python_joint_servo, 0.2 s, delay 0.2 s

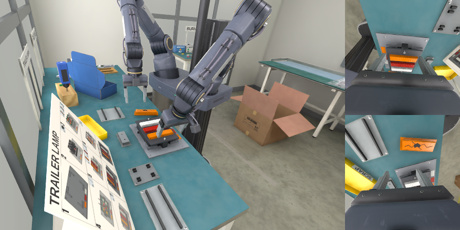R joints -14 44 15 112 -42 35 1, 401 -9 114, 6 14 -99, -87 49 2, 75. L joints 26 39 10 96 -8 53 -119, 445 268 101, -12 -37 -92, 95 -31 0, 90. Torso joints 561. Base. Camera 912 661 525, -66 -56 -50, -68 72 10
right.servo_j([-0.246, 0.760, 0.259, 1.957, -0.732, 0.604, 0.015])
right.gripper.move(0.075)
left.servo_j([0.462, 0.677, 0.180, 1.671, -0.145, 0.932, -2.080])
left.gripper.move(0.090)
torso.move(0.561)
base.move(0.000, 0.000, 0.000)

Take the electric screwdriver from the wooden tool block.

right.servo_j([-0.080, 0.605, 0.253, 1.890, -0.600, 0.763, -0.038])
left.servo_j([0.601, 0.746, 0.290, 1.537, 0.038, 1.187, -2.218])
torso.move(0.560)
